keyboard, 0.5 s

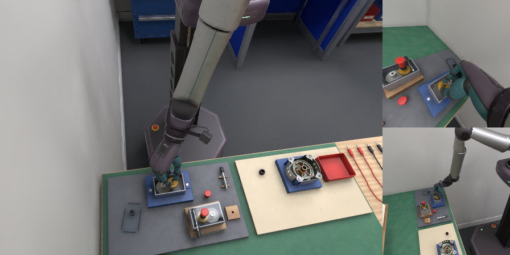R 6 715 277, 24 94 -24, -72 0 -69, 4, tips 15 32 125, 16 59 127, 7 44 67, -10 41 60, -21 41 54. Camera 803, 7 83 55, 100 -9 0

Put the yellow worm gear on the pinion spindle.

> f12 x4
